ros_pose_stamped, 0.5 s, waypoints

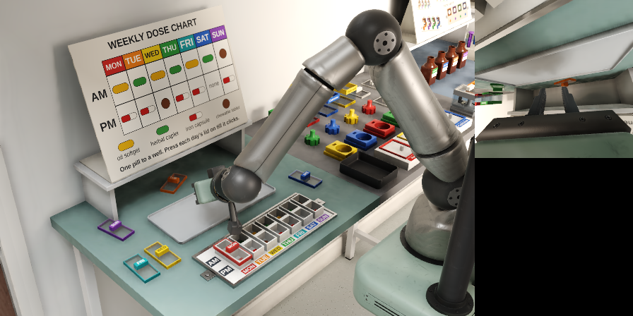R 452 327 909, 78 -27 -57, 33 94 0, 31. Base. Camera -356 1006 1616, 62 -60 -51, -70 -72 -1
pose: {position: {x: 0.4517, y: 0.3270, z: 0.9092}, orientation: {x: 0.150, y: 0.873, z: -0.078, w: 0.458}}
gripper: {position: 0.0312}
base: {forward: 0.0000, left: 0.0000, turn_left: 0.000}

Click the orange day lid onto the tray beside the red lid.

pose: {position: {x: 0.5612, y: 0.3045, z: 0.8909}, orientation: {x: -0.116, y: 0.879, z: 0.059, w: 0.458}}
